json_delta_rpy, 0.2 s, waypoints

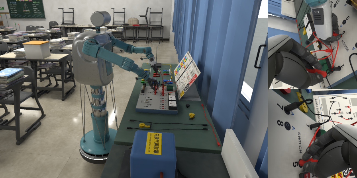R 539 24 61, 36 -23 -90, 71 70 11, 1, tips 13 38 123, 24 51 124, 5 57 126. L 541 162 189, 44 12 -89, -26 97 0, 4, tips 15 -35 124, 24 -55 126, 6 -54 125. Base. Camera 568 -1644 759, -12 91 -39, 99 13 0

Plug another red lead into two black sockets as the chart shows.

{"right": {"position": {"x": -0.6, "y": -2.8, "z": -10.2}, "rotation": {"roll": -0.2, "pitch": 0.5, "yaw": 0.0}, "grip": 0.00, "thumb": {"thumb_x": 4.4, "thumb_y": 20.7, "thumb_z": -8.1}, "index": {"index_x": -2.3, "index_y": -7.5, "index_z": -3.2}, "middle": {"middle_x": 0.3, "middle_y": -12.6, "middle_z": -5.9}}, "left": {"position": {"x": 1.1, "y": -0.2, "z": -0.3}, "grip": 0.00, "thumb": {"thumb_x": 2.2, "thumb_y": -10.7, "thumb_z": -3.1}, "index": {"index_x": -1.9, "index_y": 8.2, "index_z": -3.1}, "middle": {"middle_x": 0.6, "middle_y": 2.6, "middle_z": -1.1}}}
